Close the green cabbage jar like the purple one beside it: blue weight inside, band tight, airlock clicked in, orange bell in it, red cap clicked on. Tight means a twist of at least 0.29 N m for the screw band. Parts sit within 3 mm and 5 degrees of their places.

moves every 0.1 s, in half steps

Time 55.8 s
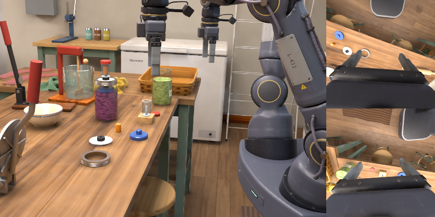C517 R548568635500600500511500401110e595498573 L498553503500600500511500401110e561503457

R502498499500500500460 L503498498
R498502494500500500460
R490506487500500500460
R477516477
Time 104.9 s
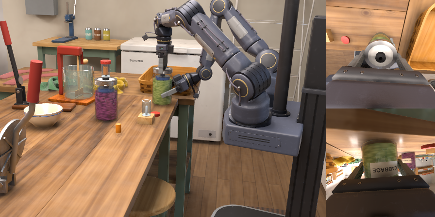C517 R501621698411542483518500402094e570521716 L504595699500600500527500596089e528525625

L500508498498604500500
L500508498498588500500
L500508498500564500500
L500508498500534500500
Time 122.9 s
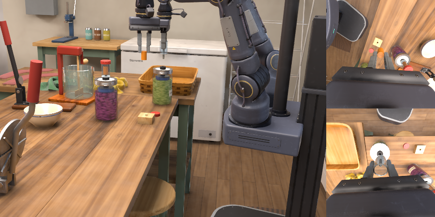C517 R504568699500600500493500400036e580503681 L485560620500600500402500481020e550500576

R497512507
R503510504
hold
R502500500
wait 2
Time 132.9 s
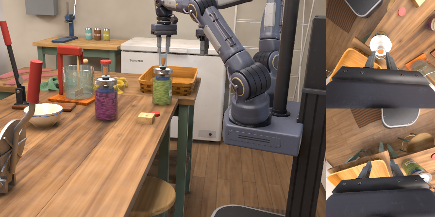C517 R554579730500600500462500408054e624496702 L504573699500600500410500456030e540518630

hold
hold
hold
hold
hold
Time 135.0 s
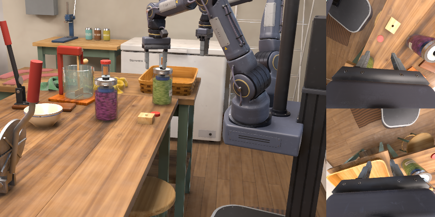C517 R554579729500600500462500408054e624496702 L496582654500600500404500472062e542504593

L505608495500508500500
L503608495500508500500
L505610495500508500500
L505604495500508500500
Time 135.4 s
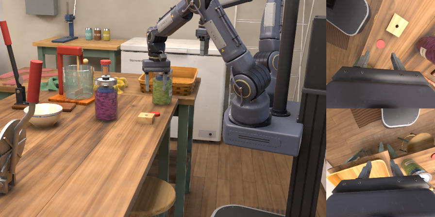C517 R554579729500600500462500408054e624496702 L497609653500600499402500478062e536508598

L503590495500506500500
L503580495502504500500
L502562498
L502544498500502502500
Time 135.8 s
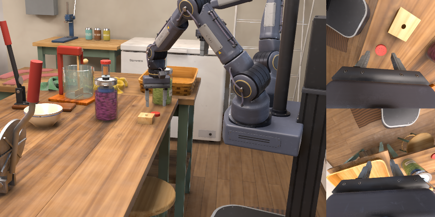C517 R554579729500600500462500408054e624496702 L497623652501600500402501481062e530513602

L502524500
L502514500
hold
hold
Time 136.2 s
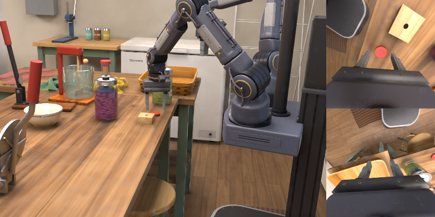C517 R554579729500600500462500408054e624496702 L497627652500600500402500481062e528515604

L502498498
hold
L502500500
L500506500
L500512500
L500520500
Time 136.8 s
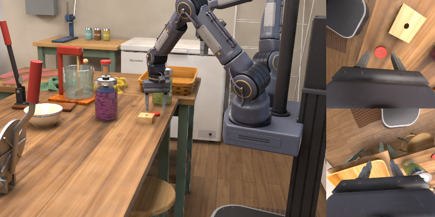C517 R554579729500600500462500408054e624496702 L497628653500600500402500481062e528515605

L500526500
L500522500
L500512500
L502506500
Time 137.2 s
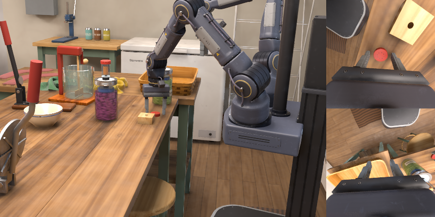C517 R554579729500600500462500408054e624496702 L497633653500600500402500481062e526518607

hold
L502498498
L500498498500500500460
L502498498500500500460
L502498500500500500460
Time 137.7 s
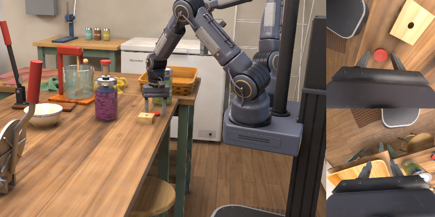C517 R554579729500600500462500408054e624496702 L497633653500600500402500481062e526518607

hold
L500498500500500500460
L502500498500500500460
L502500498
hold
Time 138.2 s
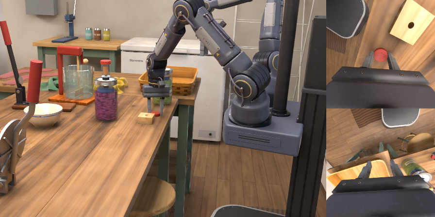C517 R554579729500600500462500408054e624496702 L497633653500600500402500481040e526518607

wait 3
L502492500
L502482500
L500464502
L501448504500498500500
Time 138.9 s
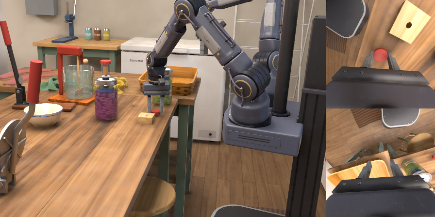C517 R554579729500600500462500408054e624496702 L497629653500600500402500481040e527516606

L503428510500496500500
L504412516500494500500
L505400519500492500500
L505396519500492500500
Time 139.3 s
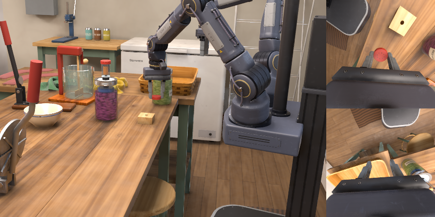C517 R554579729500600500462500408054e624496702 L497615656500600500402500478040e534510602

L505394521500492500500
L503394522500492500500
L503392522500492500500
L505396521500492500500
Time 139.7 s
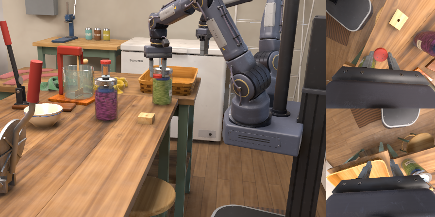C517 R554579729500600500462500408054e624496702 L498590661500600500404500471040e540506599

L505398521500492500500
L506400525500492500500
L507414535500492500500
L509428549500492500500
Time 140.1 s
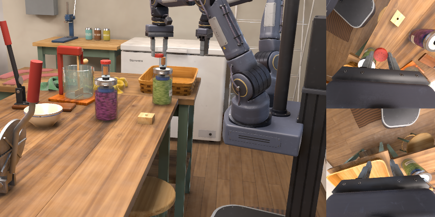C517 R554579729500600500462500408054e624496702 L499571666500600500406500466040e543504602

L510454567500492500500
L512472583500492500500
L514488595500492500500
L517498599500492500500
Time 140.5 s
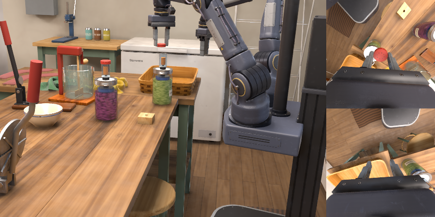C517 R554579729500600500462500408054e624496702 L501562683500600499408500460040e541510616

L515508585502494500500
L512514565502494500500
L508518541
L505522523
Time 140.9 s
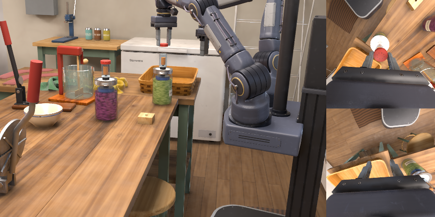C517 R554579730500600500462500408054e624496702 L504565698500600500410500456040e541518630

L501516508
L500510500
hold
L501502496
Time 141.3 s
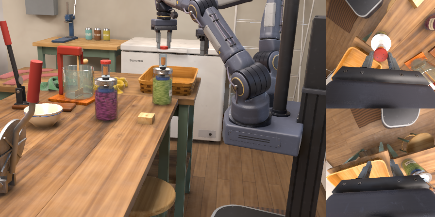C517 R554579730500600500462500408054e624496702 L504568700500600500410500457040e540519631

hold
hold
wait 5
L500504498
L499510496
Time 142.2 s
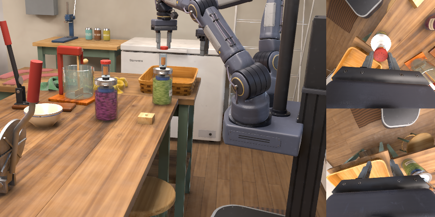C517 R554579730500600500462500408054e624496702 L504568700500600500410500457040e540518631

L501518496
L501522496
L501522496
L500520498
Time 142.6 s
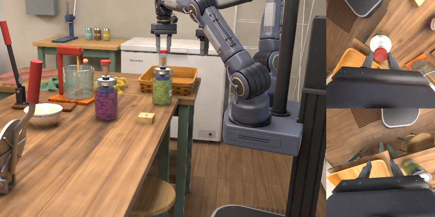C517 R554579730500600500462500408054e624496702 L503573699500600500410500457040e540518630

L500514498
L502508498
L502504498
hold
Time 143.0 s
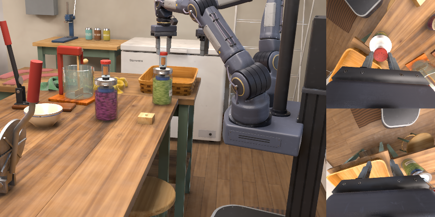C517 R554579730500600500462500408054e624496702 L503574699500600500410500457040e540518630

hold
L502508498
L502510498
L502516498
L502522498
L502526498
L500528498
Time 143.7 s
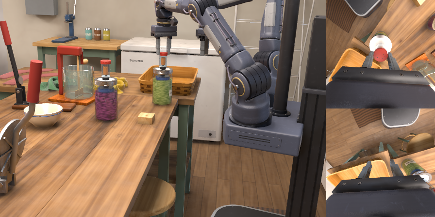C517 R554579729500600500462500408054e624496702 L503575699500600500410500456040e540518630

hold
hold
L502514498
L502502498
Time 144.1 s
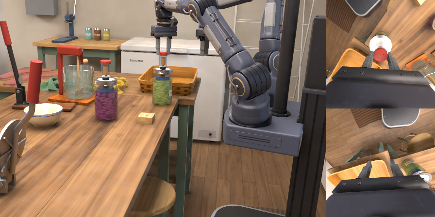C517 R554579729500600500462500408054e623496702 L503575699500600500410500457040e540518630

L502498498
L502494498
hold
hold
L502496498
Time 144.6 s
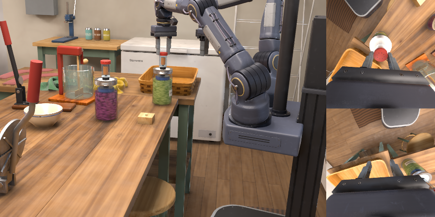C517 R554579730500600500462500408054e624496702 L503575699500600500410500457040e540518630

L502498498500500500518
hold
hold
hold
hold
